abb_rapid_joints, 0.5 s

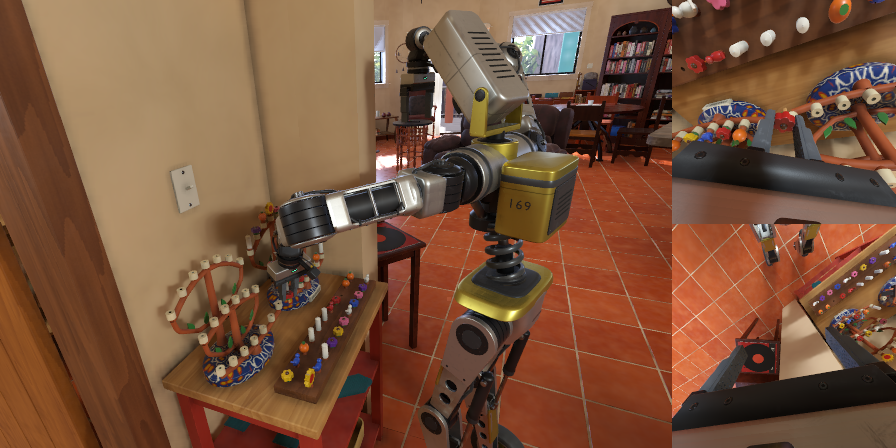R joints 151 27 -108 93 -36 101 -118, 327 -97 1329, 0 0 -100, 0 100 0, 110. L joints 94 78 -122 108 73 -50 32, 412 385 893, 26 -3 -97, 8 100 0, 26. Torso joints 477. Base. Camera -334 864 1456, 68 -62 -38, -69 -72 -6
T_ROB_R: MoveAbsJ [151.3,27.0,-108.1,93.2,-36.2,100.6,-117.6], vmax, fine, tool0;
T_ROB_R: g_MoveTo 110.0;
T_ROB_L: MoveAbsJ [94.0,77.7,-121.7,108.0,73.1,-50.2,32.0], vmax, fine, tool0;
T_ROB_L: g_MoveTo 25.7;
Set_torso [477.4];
Set_base [0.0,0.0,0.0];

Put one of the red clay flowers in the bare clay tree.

T_ROB_L: MoveAbsJ [93.5,89.5,-117.4,95.1,87.4,-51.0,1.0], vmax, fine, tool0;
T_ROB_L: g_MoveTo 21.6;
